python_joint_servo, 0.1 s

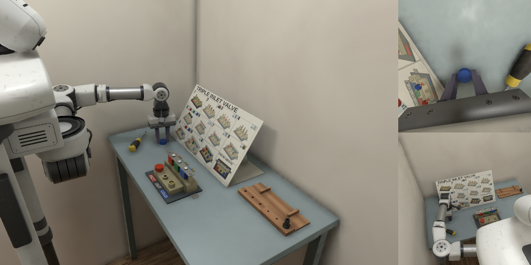R joints -87 98 91 104 83 87 83, 648 283 17, 0 0 -100, -98 18 0, 31. Torso joints 545. Base. Camera 208 -750 646, 46 75 -47, 86 -51 1
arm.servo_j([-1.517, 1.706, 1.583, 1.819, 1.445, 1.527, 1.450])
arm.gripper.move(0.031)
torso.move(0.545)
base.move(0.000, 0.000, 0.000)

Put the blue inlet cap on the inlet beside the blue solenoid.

arm.servo_j([-1.519, 1.720, 1.568, 1.818, 1.428, 1.539, 1.446])
arm.gripper.move(0.025)
